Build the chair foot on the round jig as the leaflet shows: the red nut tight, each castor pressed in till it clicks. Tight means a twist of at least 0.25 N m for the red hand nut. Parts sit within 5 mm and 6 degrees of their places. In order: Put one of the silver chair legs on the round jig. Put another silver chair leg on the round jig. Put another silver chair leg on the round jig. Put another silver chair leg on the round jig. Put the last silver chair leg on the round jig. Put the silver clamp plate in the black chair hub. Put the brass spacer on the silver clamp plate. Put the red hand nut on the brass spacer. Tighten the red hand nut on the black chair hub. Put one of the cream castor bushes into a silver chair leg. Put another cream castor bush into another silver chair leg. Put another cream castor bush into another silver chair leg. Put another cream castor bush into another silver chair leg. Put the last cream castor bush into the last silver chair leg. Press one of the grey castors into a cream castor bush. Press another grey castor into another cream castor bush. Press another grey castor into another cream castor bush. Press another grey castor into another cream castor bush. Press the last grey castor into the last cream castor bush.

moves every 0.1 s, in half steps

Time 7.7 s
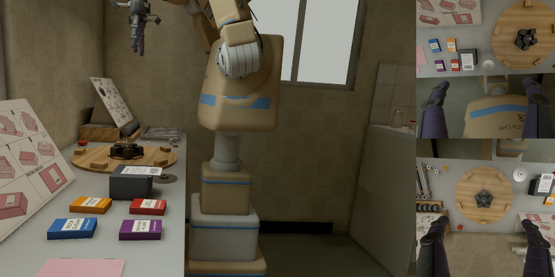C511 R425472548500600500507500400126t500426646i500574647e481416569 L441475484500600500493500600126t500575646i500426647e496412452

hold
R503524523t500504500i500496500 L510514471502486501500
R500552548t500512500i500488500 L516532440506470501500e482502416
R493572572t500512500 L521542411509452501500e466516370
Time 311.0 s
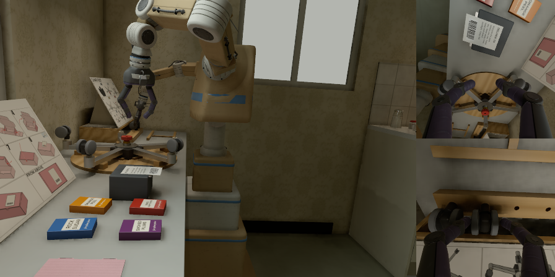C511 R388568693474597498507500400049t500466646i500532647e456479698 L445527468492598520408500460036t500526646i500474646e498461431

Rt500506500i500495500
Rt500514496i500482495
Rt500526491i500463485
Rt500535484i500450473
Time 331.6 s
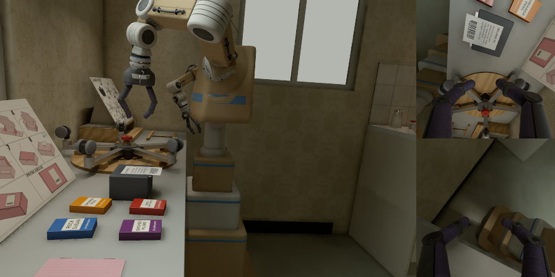C511 R486574680549587503550475417057t500463646i500536646e478483709 L445527468492598520408500460036t500526646i500474646e498461431

R513500505
hold
hold
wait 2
R500500500
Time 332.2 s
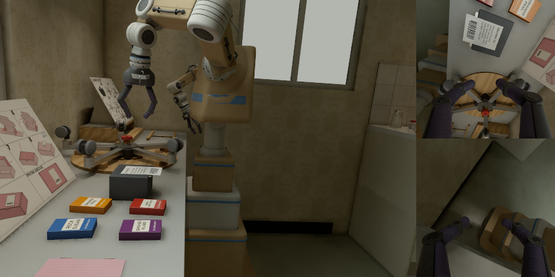C511 R487575681550586504550475417057t500463646i500536646e479483710 L445527468492598520408500460036t500526646i500474646e498461431

hold
hold
hold
B498500502
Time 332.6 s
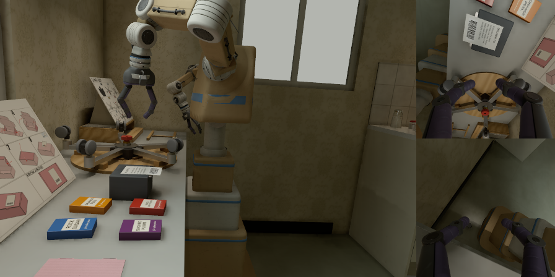C511 R487575681550586504550475417057t500463646i500536646e478483709 L445527468492598520408500460036t500526646i500474646e498461431

B490499506
B479497512
B468495519
B459494525
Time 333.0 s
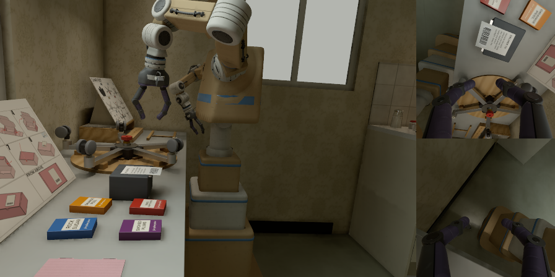C511 R492575682550586506553475419057t500463646i500536646e482483710 L459528468491598519410500456036t500526646i500474646e511462432

B449493530
B443492534
B436490538
B433489540
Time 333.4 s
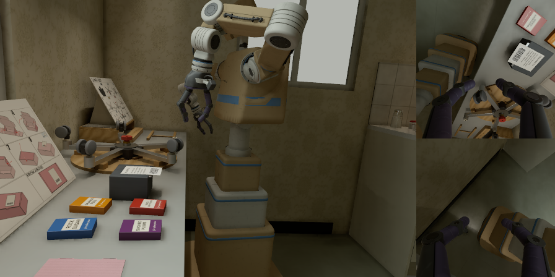C511 R505575685549586511561475425057t500463646i500536646e491483712 L495528468489598519415500447036t500526646i500474646e547461438

B431489542
B432489541
B433490540
B438491537
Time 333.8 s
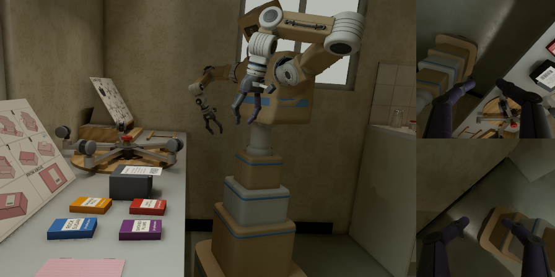C511 R519575690547586517570475433057t500463646i500536646e502483715 L535527474487598517422500438036t500526646i500474646e590461450

B444491534
B452492529
B461494523
B471496518
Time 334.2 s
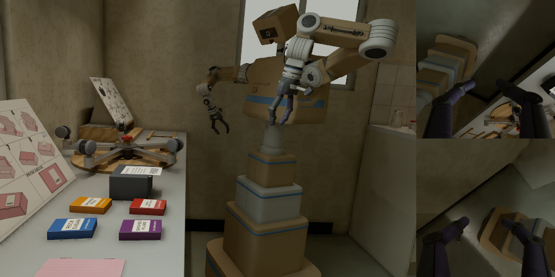C511 R529575695546587520575475439057t500463646i500536646e510483719 L561527481485598516427500432036t500526646i500474646e621461462

B482498511
hold
hold
hold
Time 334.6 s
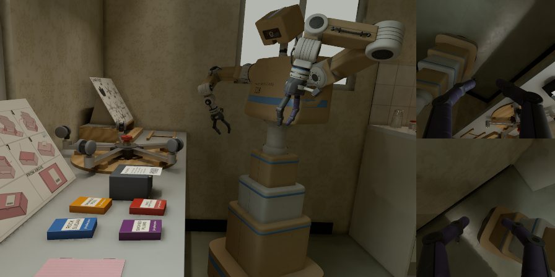C511 R530575695546586521576475440057t500463646i500536646e512483719 L565528482485598516428500431036t500526646i500474646e628461465

hold
hold
hold
hold
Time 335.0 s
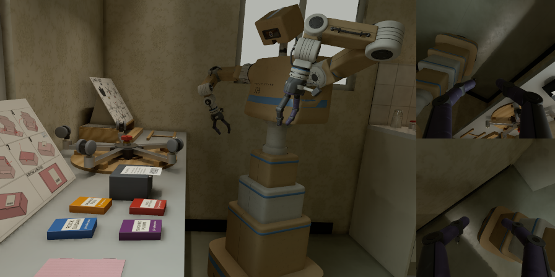C511 R530575696545587521576475439057t500463646i500536646e512483720 L565527482485598516428500431036t500526646i500474646e628461465

hold
hold
R502504501e498510499 L502504501
R502514501e502522501 L502512501e498518499
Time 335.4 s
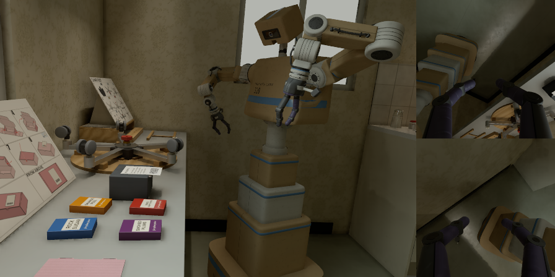C511 R530576696546586521576475439057t500463646i500536646e512484720 L565528482485598516428500431036t500526646i500474646e628462465

R502524501e502532501 L503524502e498528499
R502532501e500538500 L502534501e498536499
R503540502e498542499 L502540501e498542499
R502550501e495548497 L503550499e497550498
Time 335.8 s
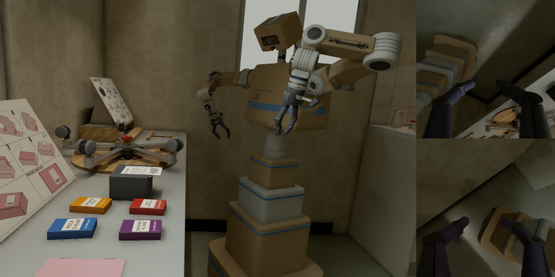C511 R530584696546586521576475439057t500463646i500536646e512491720 L565537482485598516428500431036t500526646i500474646e628469465

R503554499e491546495 L503554499e498550496
R503546499e493540496 L502546501e498540499
R502540501e497540498 L502540501e498538499
R502536501e498538499 L502534501e498538499
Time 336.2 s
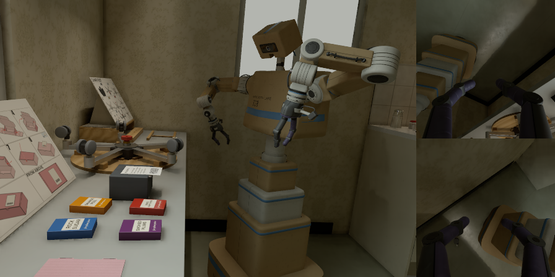C511 R530594696546586521576475439057t500463646i500536646e511500719 L565547482485598516428500431036t500526646i500474646e628479465

R502536501e497538498 L503536502e498538499
R500530500500500500500e498536499 L502532501e497534501
R502534501e498538499 L502534501e497536501
R502538501e498542499 L502538501e496538500
